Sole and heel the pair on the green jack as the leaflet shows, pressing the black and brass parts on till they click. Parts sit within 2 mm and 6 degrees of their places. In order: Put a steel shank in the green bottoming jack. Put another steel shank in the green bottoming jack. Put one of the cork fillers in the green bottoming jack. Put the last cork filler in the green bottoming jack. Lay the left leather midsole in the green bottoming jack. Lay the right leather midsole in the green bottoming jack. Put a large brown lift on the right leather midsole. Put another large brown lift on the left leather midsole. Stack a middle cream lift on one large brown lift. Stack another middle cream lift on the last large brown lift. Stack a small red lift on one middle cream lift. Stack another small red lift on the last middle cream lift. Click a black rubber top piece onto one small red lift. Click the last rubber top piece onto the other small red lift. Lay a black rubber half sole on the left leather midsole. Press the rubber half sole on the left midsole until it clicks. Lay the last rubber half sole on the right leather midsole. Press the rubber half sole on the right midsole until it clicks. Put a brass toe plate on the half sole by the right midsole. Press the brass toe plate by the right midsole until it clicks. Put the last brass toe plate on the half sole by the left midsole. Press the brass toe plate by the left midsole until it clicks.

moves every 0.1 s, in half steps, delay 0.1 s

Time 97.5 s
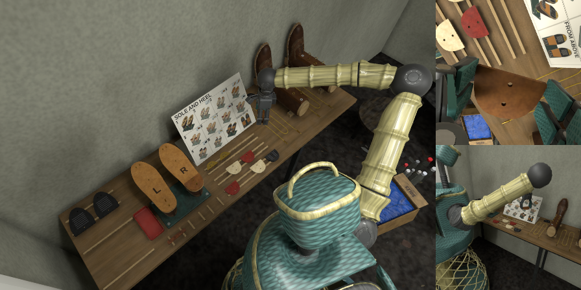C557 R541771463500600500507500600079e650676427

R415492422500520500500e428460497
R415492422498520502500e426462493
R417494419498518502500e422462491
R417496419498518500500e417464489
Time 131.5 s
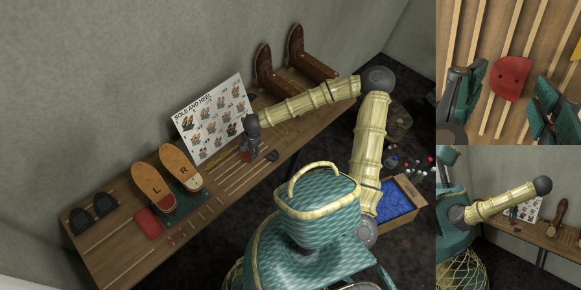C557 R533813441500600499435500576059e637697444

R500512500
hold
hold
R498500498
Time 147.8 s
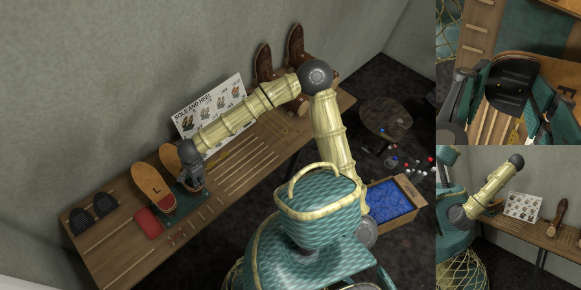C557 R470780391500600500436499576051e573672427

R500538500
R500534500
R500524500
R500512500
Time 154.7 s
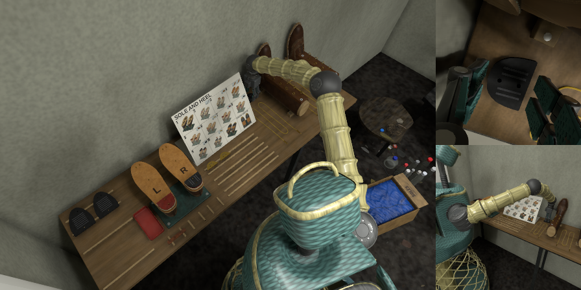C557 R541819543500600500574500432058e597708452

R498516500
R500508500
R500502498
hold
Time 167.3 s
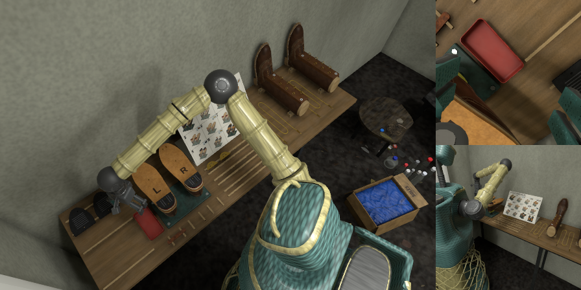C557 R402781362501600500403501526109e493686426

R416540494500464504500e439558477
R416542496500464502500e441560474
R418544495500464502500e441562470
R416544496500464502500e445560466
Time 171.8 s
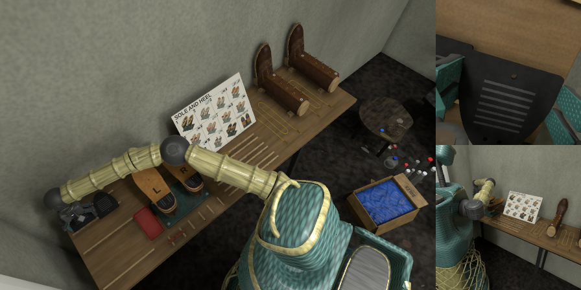C557 R346811360499600500424500435103e456732396

R584436543e562432589
R584434543e566442585
R584434545
R584432545
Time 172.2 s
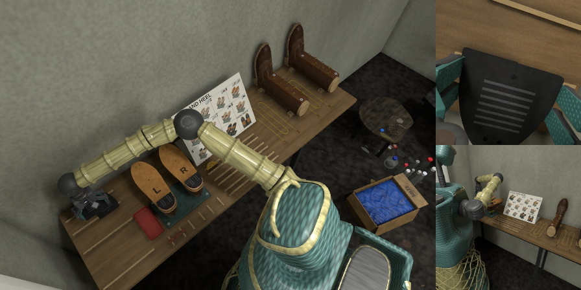C557 R365795370499600500424500435103e473713419

R586434544
R586438546e577452567
R590448548e579462567
R592456550e585466566
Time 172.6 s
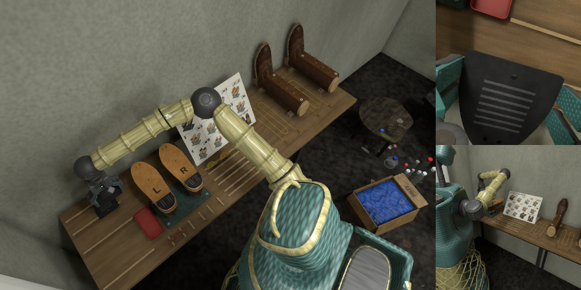C557 R382784379499600500424499435103e485704430

R596466552e587472564
R596472554e591476562
R596482556e591484558
R592492554e586492554
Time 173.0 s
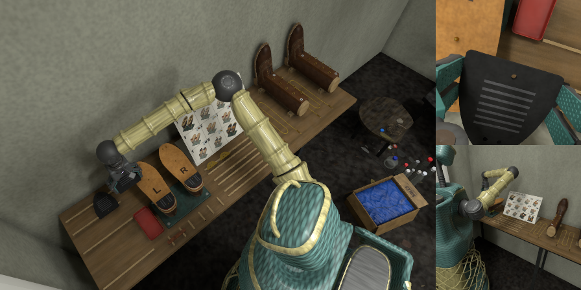C557 R402777390499600500424499435103e504698444

R574512543e568502545
R551530530e541514532
R525536515e517516517
R508528504
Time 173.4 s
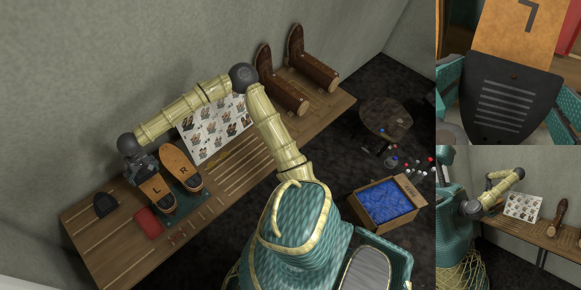C557 R416781398500600500424500435103e519698453

R502514498
R500504498
hold
hold
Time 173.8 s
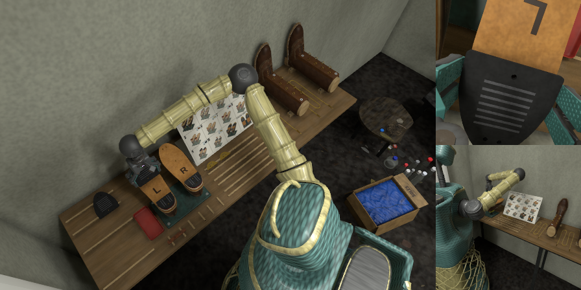C557 R416784398500600500424500435103e519699454

hold
R498502498
R496504496
R498508496
R500510498
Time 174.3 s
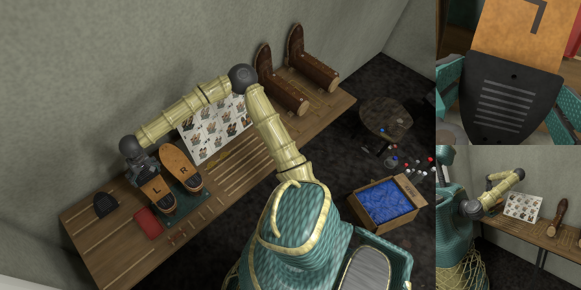C557 R416784398500600500424500435103e518700454

R502508500
R502508500
R500510500
R500512500
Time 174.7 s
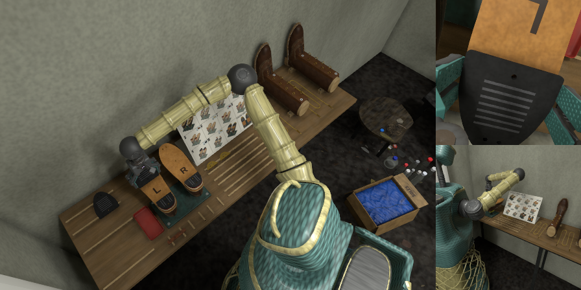C557 R416785398499600501424500435103e518700454

R500510500
hold
hold
R500496500
R500484500
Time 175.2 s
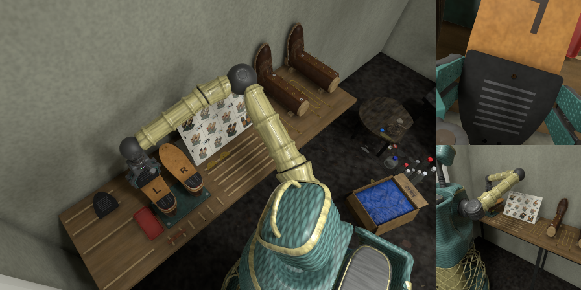C557 R416786398500600500424500435103e518700454

R500482500494500496500
R502490500492500494500
R500500500494500496500
R498506500
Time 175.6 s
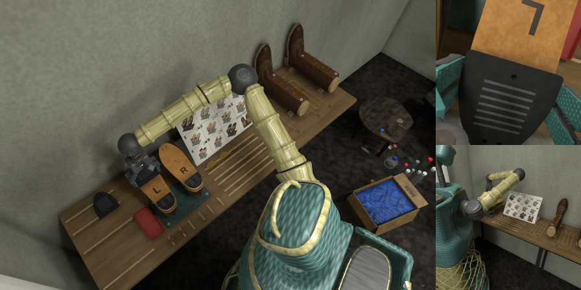C557 R416784398503600496424499435103e518700454

R500508498
R502508498
R500508500
R500508500
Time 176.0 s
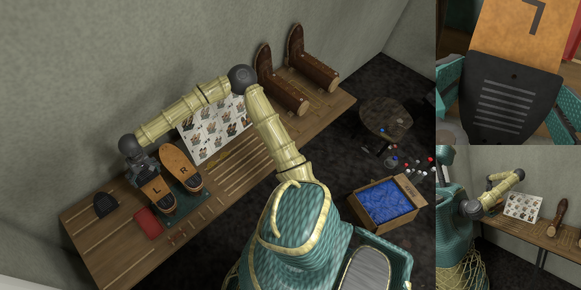C557 R416785398502600496424499435103e518700454

R500512500e498516506
R500514500e496518506
Re498512504
hold
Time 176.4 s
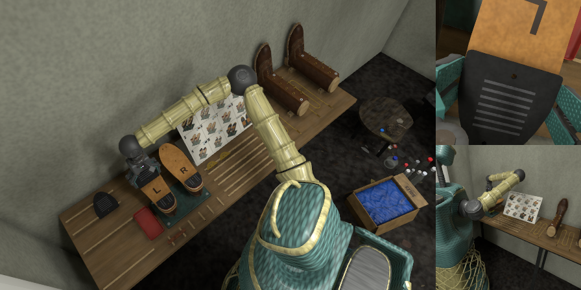C557 R416786398502600497424499435103e518702455

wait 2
R500494500
R500484500496500498500
R500484500494500496500
R500492500492500494500
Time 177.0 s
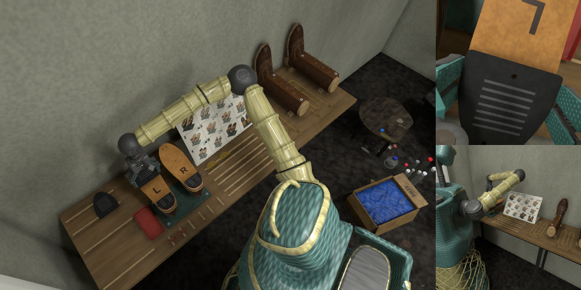C557 R416784398503600494424499435103e518702455

R498500500
R498506500
R500506500
R502508498
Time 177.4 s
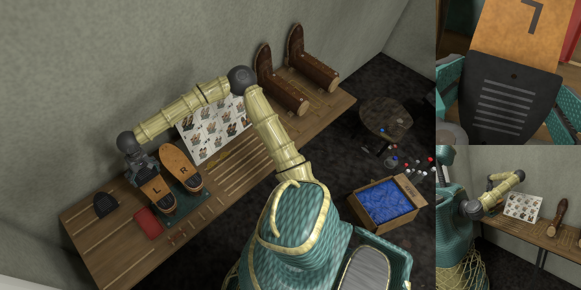C557 R416785398505600491424498435103e518703455

R502508498
R500508500
R500508498
R500508498
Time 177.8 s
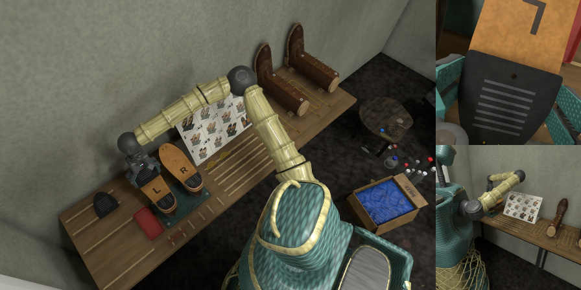C557 R416786398505600492424498435103e518703456

hold
hold
R498502498500500500510
R498496498500500500507
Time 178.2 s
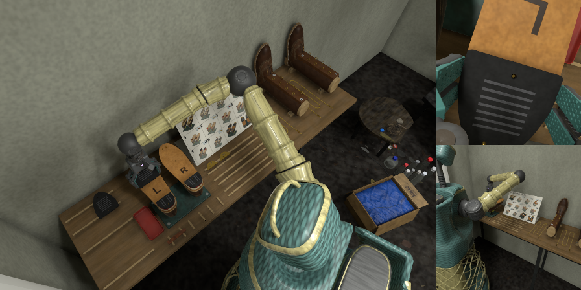C557 R416787398505600492424499435103e518704456

hold
R500496500
R500488500
R500476500502500502500
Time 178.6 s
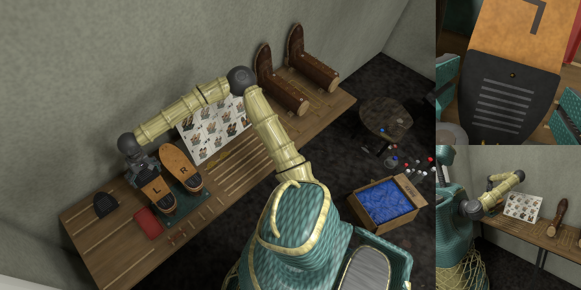C557 R416786398505599492424499435110e518703455

R494470504510500506500
R489474512516500509460e504476492
R481482521512500507460
R477492527504500504460
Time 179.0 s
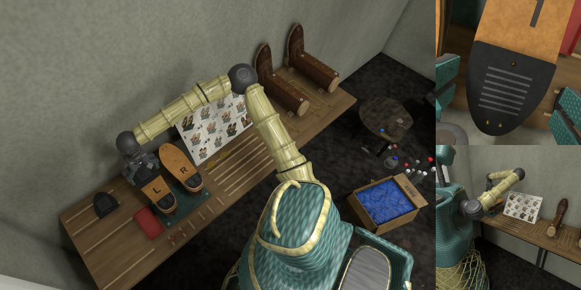C557 R414780401500600500424500435099e518699454

R481502523500500500460
R487506515500500500460
R494508506500500500471
R498510502
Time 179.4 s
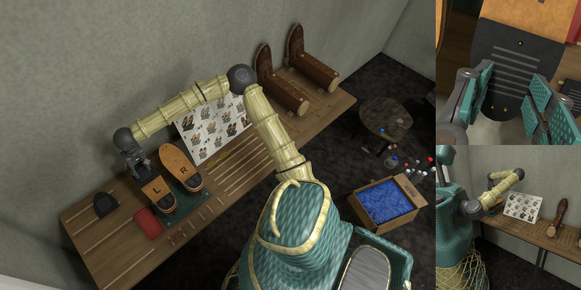C557 R410781404500600500424500435035e517699454

R500518500
R500526500
R500530498e496516504
R500536498e496520506
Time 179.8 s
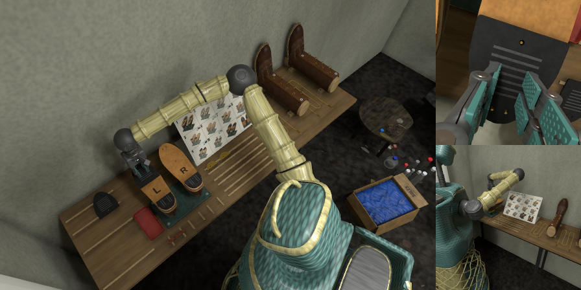C557 R411783404500600500424500435029e517700454

R500538498500500500500
R500534498
R500520498
R500504498
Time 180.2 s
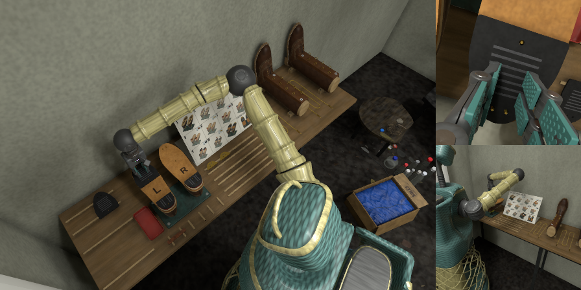C557 R410783404501600500424501435029e516700453

R500500498
hold
hold
R500486500
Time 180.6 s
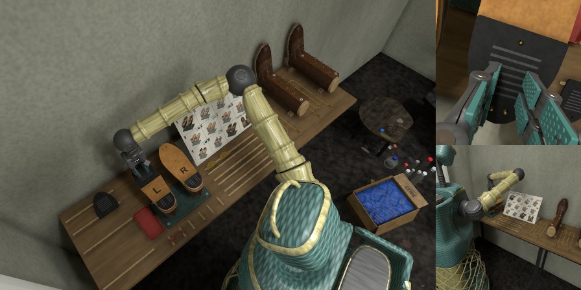C557 R410783404500600500424500435029e517700453

R496472498500500500540
R473464483500500500540e479492485
R447472466500500500540e453498470
R424494453500500500540e428504455
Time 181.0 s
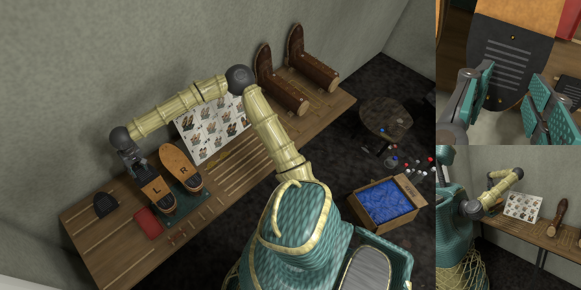C557 R405776401500600500424500435070e512698450

R412512446500500500539e416512446
R410526444e411520442
R412538446e415528442
R420552451e422536445
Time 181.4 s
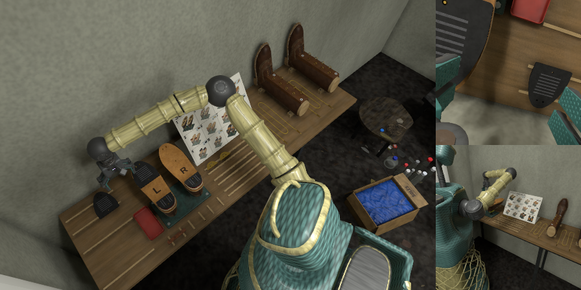C557 R386781390501600500424500435109e493702437

R426566455e428544449
R434580459e434552455
R442588462e442554458
R451592470e448560464
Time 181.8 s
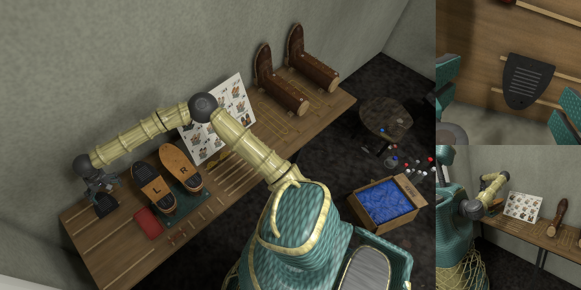C557 R371797381501600500424501435109e479713427

R457590474
R469582481
R484568491
R494548496
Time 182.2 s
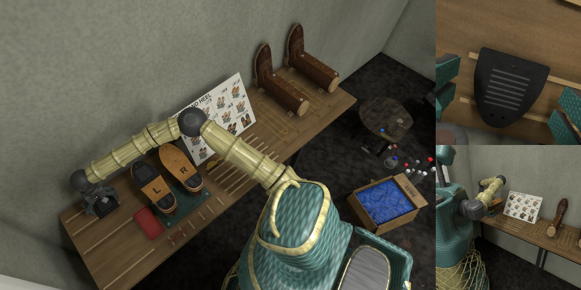C557 R364814377501600500424501435109e471724421

R498530500
R500514500
Re502508506
hold
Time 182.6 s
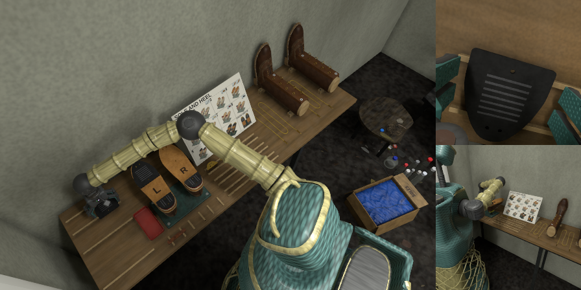C557 R364819377500600500424500435109e470726421

hold
R500512500500502500500
R498522500
R498524500
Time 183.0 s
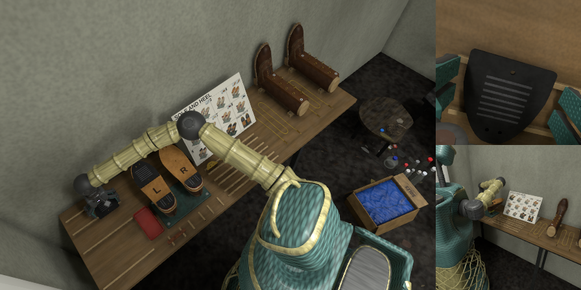C557 R364821377500600500424500435109e470727421

R500516500
R500508498
hold
hold
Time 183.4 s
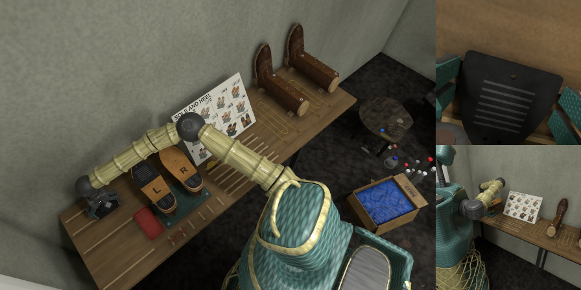C557 R364823377500600500424500435109e469729420

R500500500500500500485
hold
hold
hold
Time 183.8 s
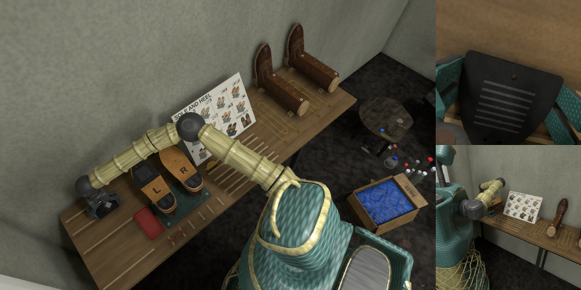C557 R364823377500600500424500435103e469729420

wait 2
R502486500
R502470500
R508444504e512472509
R516426509e523464519
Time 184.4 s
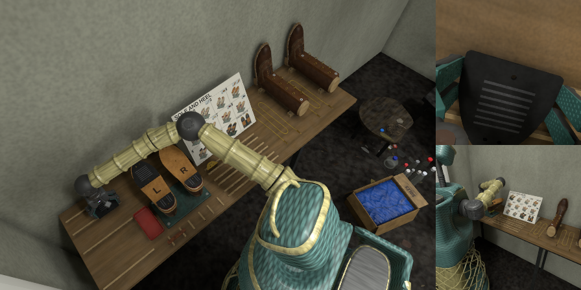C557 R364819377500600500424500435103e471725421

R529414519
R539410522
R545406526e547442534
R547406526e552446536
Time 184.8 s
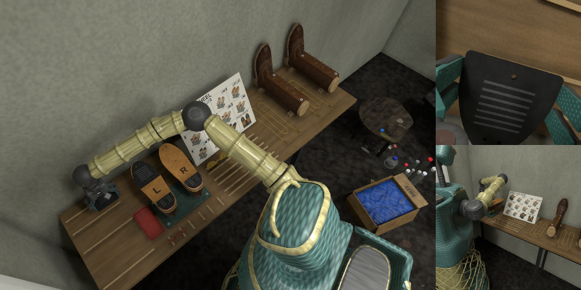C557 R370803380499600500424500435103e477716426

R549412528e554450536
R555418532e558450536
R568434537e566458543
R580452545e576466553
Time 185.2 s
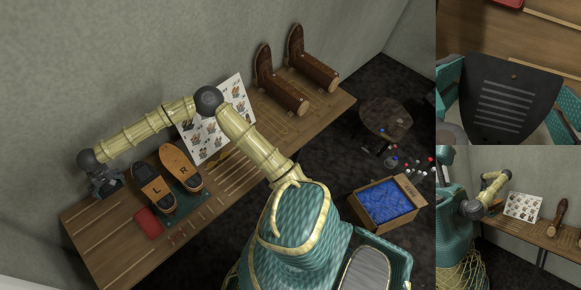C557 R382782387499600500424499435103e493702436

R588474550e581478559
R592488552e585486558
R592498552e586492556
R592500552e588494554
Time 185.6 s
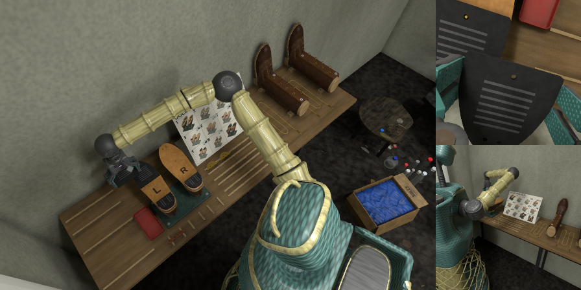C557 R399777397499600500424499435103e506699446

R594498552e590496550
R594496552e592500548
R594496552500498498500e594504544
R592496552e596506542
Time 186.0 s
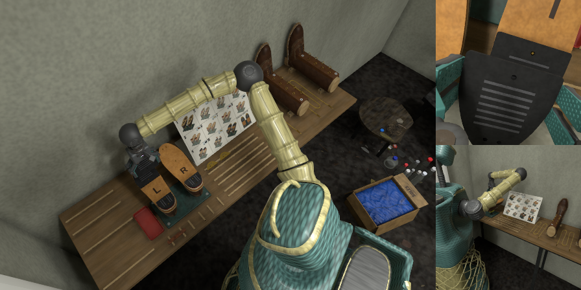C557 R421777409499600500424499435103e532698460

R590500550e596510538
R584504547e587514532
R566520535e567518525
R543532524e541520518
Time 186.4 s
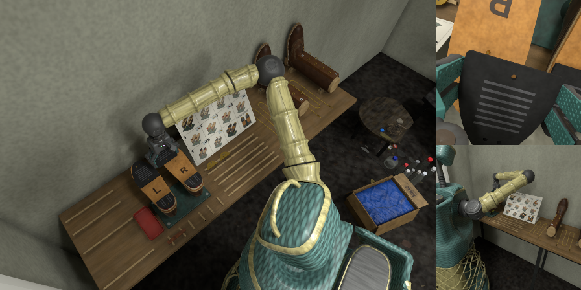C557 R438777418499600499424499435103e547700466

R520534511502500498500
R506526504
hold
R500502498
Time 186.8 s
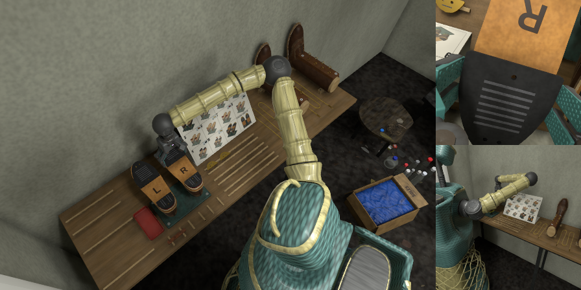C557 R444783421500600500424500435103e552703468

hold
hold
R500504500
R500510500
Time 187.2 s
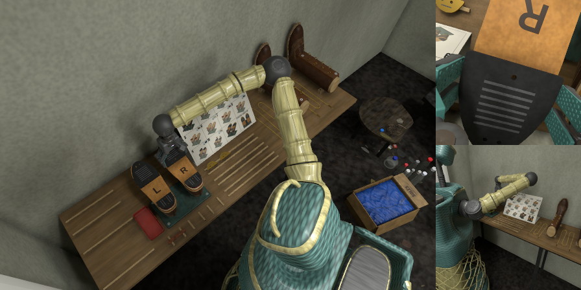C557 R444783421500600500424500435103e552703468

R498512498
R498510498
R500508498
R502506500
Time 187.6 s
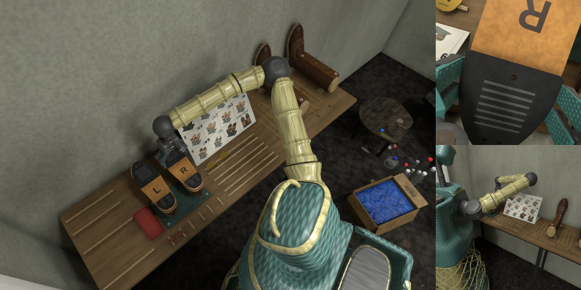C557 R444786421500600500424500435103e551704468

R502506500
R500508500
hold
hold
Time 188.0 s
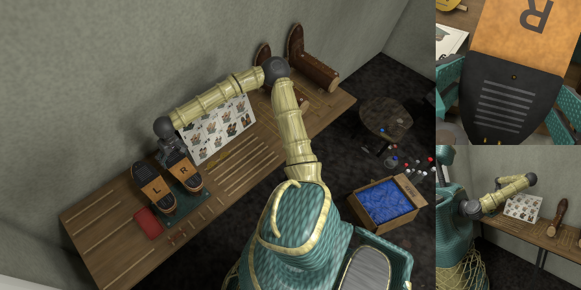C557 R444787421500600500424500435103e551704468

hold
R500502498500500500510
R500500498500500500507
hold
R500498500
R500488500
R500476500
R494470506e502496498
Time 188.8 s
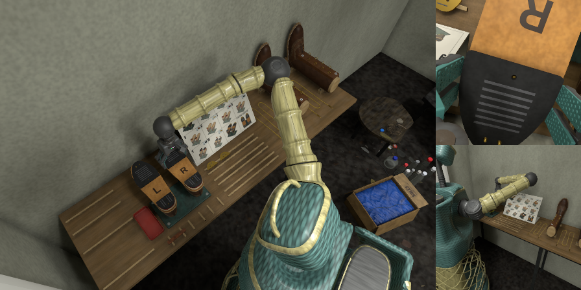C557 R444786421500600500424500435110e552703468

R487474513500500500460
R479484521500500500460
R475492525500500500460
R481500521500502500460
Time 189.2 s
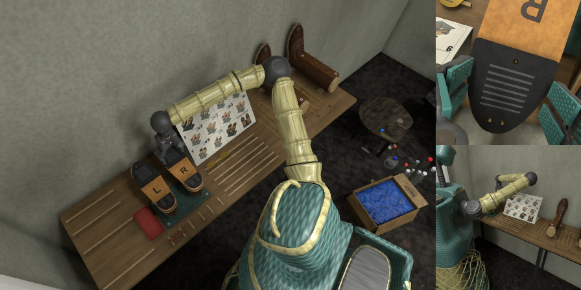C557 R441781425500600500424500435069e550703468

R489504514502500500461
R494508506
R498512500500500500500
R500520498
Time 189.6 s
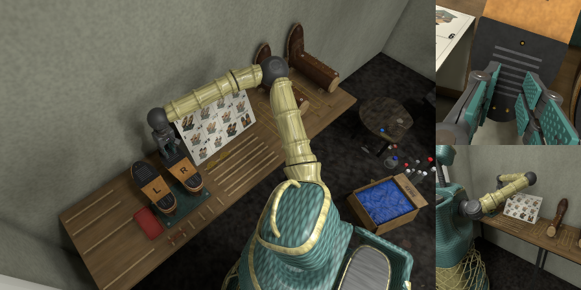C557 R438782428500600500424500435030e549703468

R500524500e496516506
R500534500
R500542500
hold
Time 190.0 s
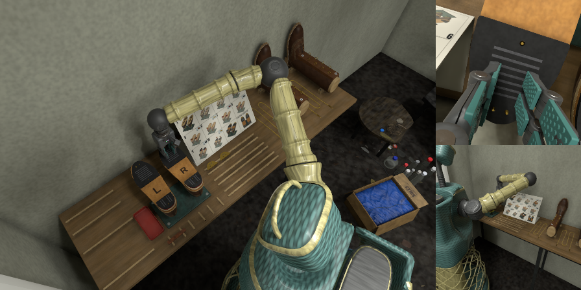C557 R438783428500600500424500435030e549704468

R500538500
R500524500
R500508500
R500504500
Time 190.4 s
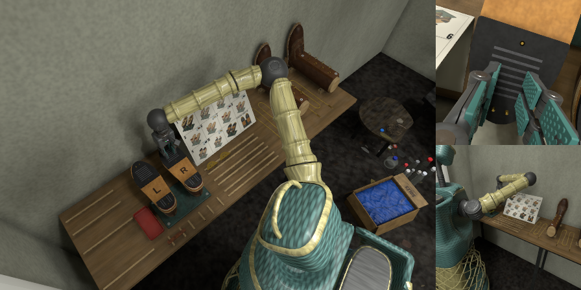C557 R438783428501600500424501435030e549704468

hold
hold
R500490500
R502474500500504502500
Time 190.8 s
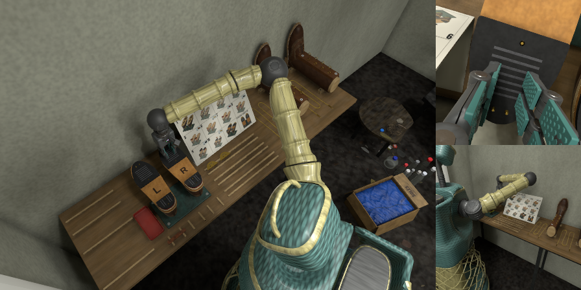C557 R438782428501600500424500435030e549703468

R510462502500514502500e518488499
R522460503500524500512e526490501
R537474512500532500500
R549488518500536500500
